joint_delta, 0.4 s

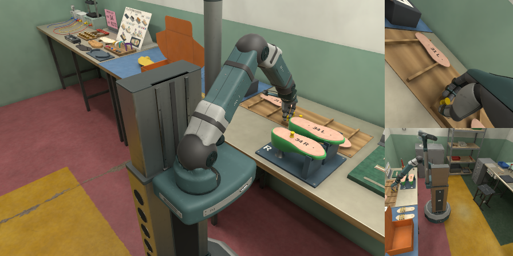R joints -99 42 91 9 0, -52 642 38, 0 0 -100, -15 99 0, 16, tips 15 31 124, 24 63 125, 6 62 125. Torso joints 540. Base. Camera 558 -409 748, -65 52 -55, 64 77 -4

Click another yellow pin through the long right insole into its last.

R500500500500500491t501504500i500495500m500495501 B500500500
